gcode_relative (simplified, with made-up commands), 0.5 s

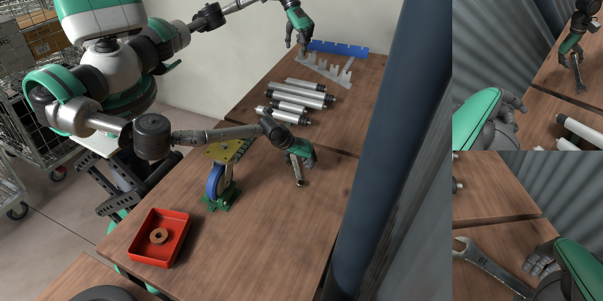R 608 182 33, -8 14 -99, 77 63 3, 35, tips 15 22 124, 21 72 125, 4 72 125, -13 73 122, -28 74 109. L 468 472 287, -1 0 -100, -86 50 1, 48, tips 15 -4 123, 15 -90 124, 6 -44 74, -10 -40 66, -22 -39 59. Base. Camera 852 -610 772, -42 64 -64, 86 51 -6

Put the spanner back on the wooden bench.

T1 G91 G1 X0.4 Y-38.0 Z86.2 A0.0 B0.0 C0.0 S52.0
T1 M100 (thumb) 0.0 -3.3 0.0
T1 M100 (index) 0.0 3.8 0.0
T1 M100 (middle) 0.0 3.8 0.0
T1 M100 (ring) 0.0 3.8 0.0
T1 M100 (little) 0.0 3.8 0.0
T2 G91 G1 X0.0 Y0.0 Z0.0 A0.0 B0.0 C0.0 S47.2
